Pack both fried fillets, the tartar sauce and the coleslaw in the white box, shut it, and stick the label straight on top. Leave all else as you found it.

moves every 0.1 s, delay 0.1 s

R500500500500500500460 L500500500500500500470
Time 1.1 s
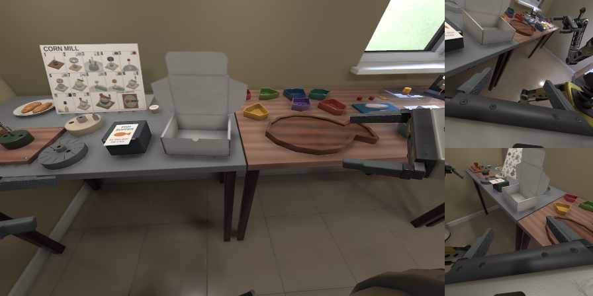C542 R563551313425538554547474584110e601588240 L421567289583537541552476418110e391582205

R497504504499501500460 L503499502499499501500
R493511510499502500463 L507498504497496503500
R488521518498504500500 L513497508495493506500
R483530525496505499500 L519495511493490508500
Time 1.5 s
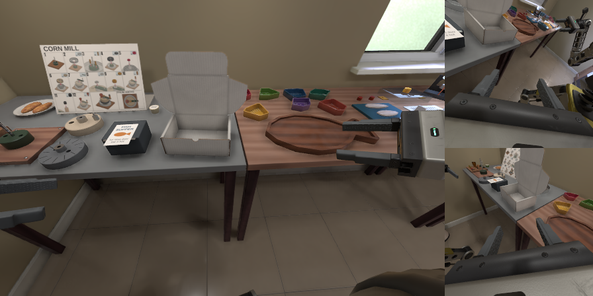C542 R560556318426539556550476583053e599589240 L424566291579543544557475422080e390580206

R480535529495506499500 L522494513492488509500
R479537531495507499500 L523493514492487509500
R478537532495508499500 L523493514492487510500
R477536533494509499500 L523493513491487510500e485478530
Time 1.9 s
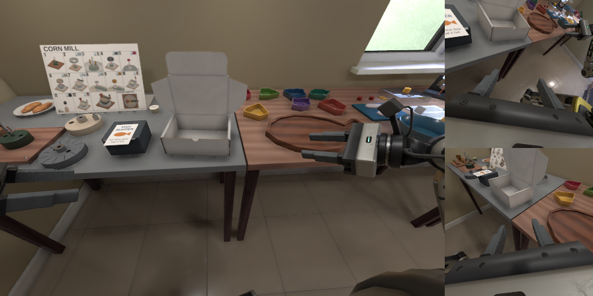C542 R550572331432544559557481580053e596592242 L434563297563559551574476437080e383572211

R478529530493512499500 L523493513491487510500e490482541
R480519525491514498500 L523493513491487510500e497486551
R483508519490515498500e491505530 L523493512491487509500
R486500513490516498500 L523492512491487509500
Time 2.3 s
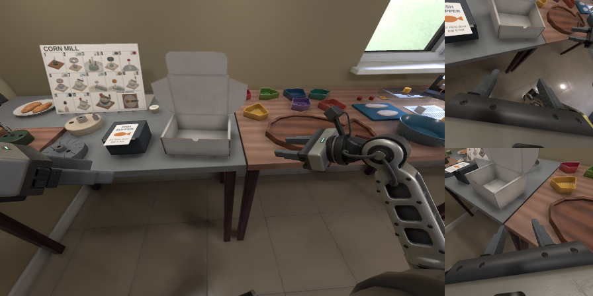C542 R541580342447555565573490568053e593594252 L445560302540576552589482457080e382565232

R488494508490516499500 L523492512491487510500
R490490505489515499500 L523492513492487510500e518473559
R492487504489515499500 L523492512492487510500e518463552
R492484502490515498500e492487545 L522491511491487510500e520457547
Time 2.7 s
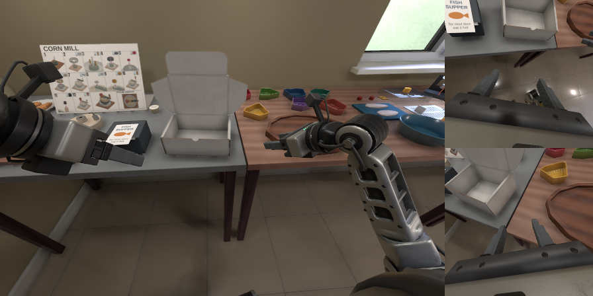C542 R537577344462565566585497552053e589593268 L453557307521585548596490475080e389554257

R492483500490515498500e496480547 L520492509492489508500e520459538
R493482499489516499500e497475548 L516494507494491507500e517466526
R493481498489516499500e493472547 L510496505496494505500e512475516
R493480497489515499500e496464545 L506498503498496502500e506483508
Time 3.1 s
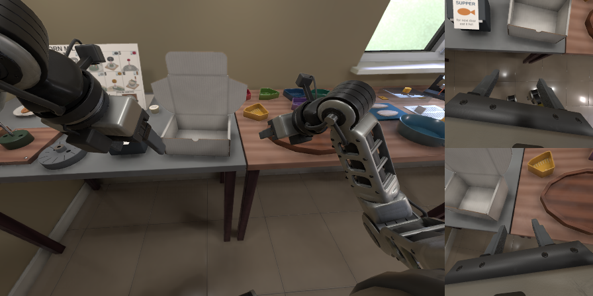C542 R534569344478575562595501531053e587583288 L460555310505591541599500489080e396539270

R492480497490514499500e510448542 L503499501499498500500e502491502
R492480497490515498500e517433539
R494481497489515498500e515429532
R494480497489515499500e508433524
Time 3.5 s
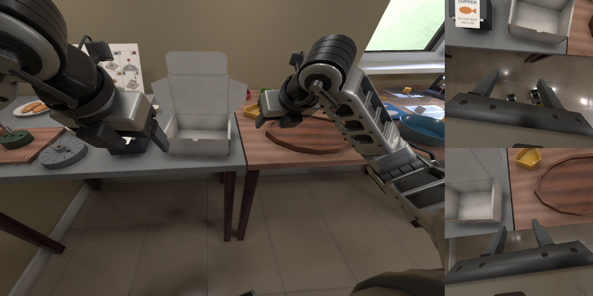C542 R531561343494584553600501509053e591557305 L461554311504591541600500491080e397536271

R495482497490514500500e502445516
R495485497492511500500e497458511
R496490498495507500500e495474507
R497494499497504500500e496485504
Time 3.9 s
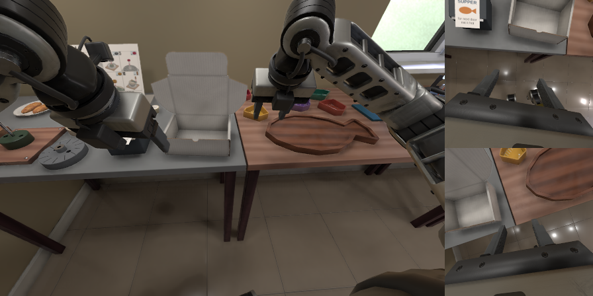C542 R529554342504590543600500491053e591539310 L461554311504591541600500491080e397537271

R499497500499502500500e500492501
hold
R500500500500500500500
hold
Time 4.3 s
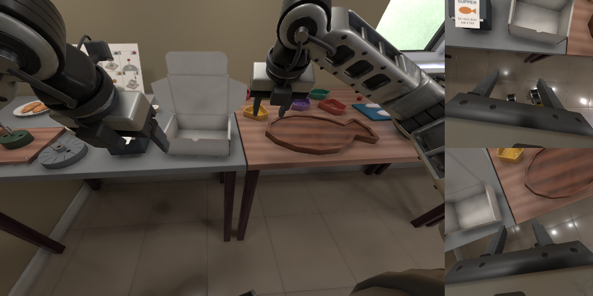C542 R529554342504591542600500490053e590537310 L461554311504591541600500491080e397537271

hold
B500500503
B501500510
B501500520
R499500500 B502500531
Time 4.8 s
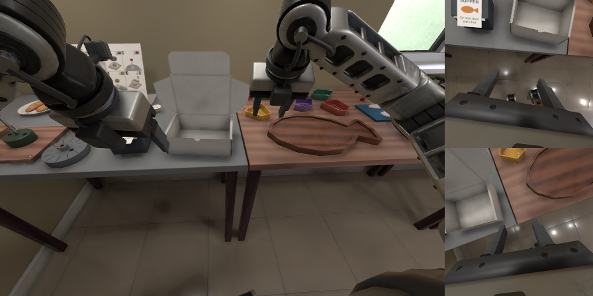C542 R529554342504591542600500490053e590537310 L461554311504591541600500491080e397537270

L499500500 B502500540
R499500500 B503500549
B503500557
R499500500 B503500564
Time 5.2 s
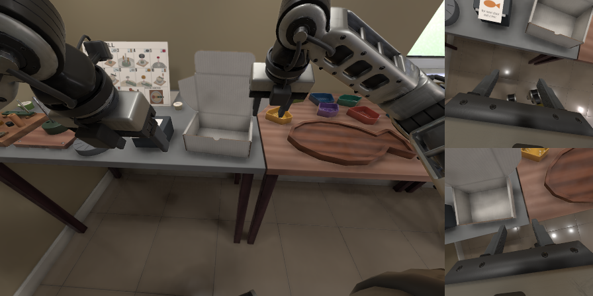C542 R529554341504591542600500490053e590537311 L461554311504591541600500491080e397537270

L499500499 B503500570
R499499500 B504501575
B505501579
B505500581
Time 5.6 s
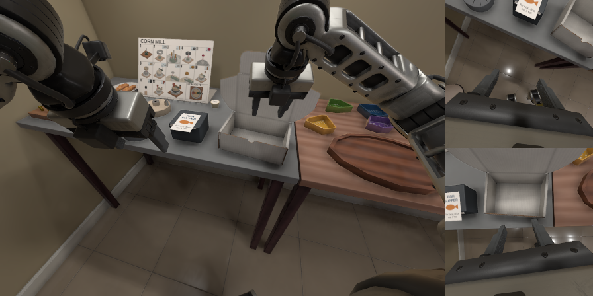C542 R528553342504591542600500490053e590537311 L461554311504591541600500491080e396537270

B504500581
B504500580
R500500500 B504501579
B504500576
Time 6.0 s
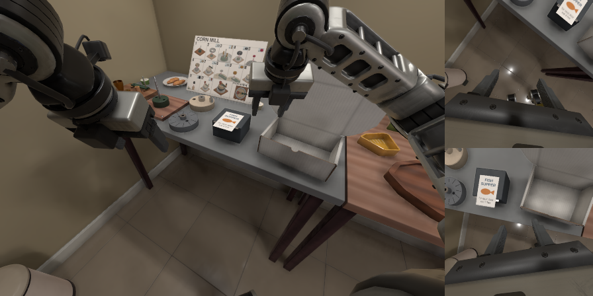C542 R528554342504591542600500490053e592537308 L461554311504591541600500491080e398537273

B504500571
B504500565
B503500558
B503500551
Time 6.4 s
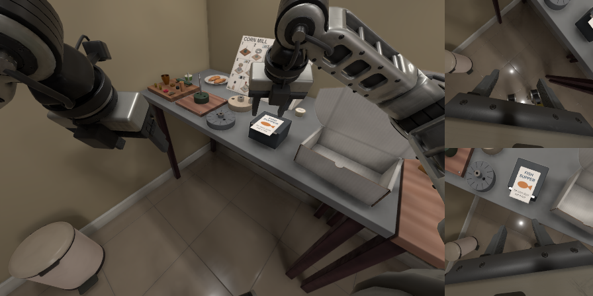C542 R528554342504591542600500490053e590537311 L461554311504591541600500491080e397537270

R501500499 L501500500 B502500542
B502500533
R501500500 B501500523
R501500500 B501500513
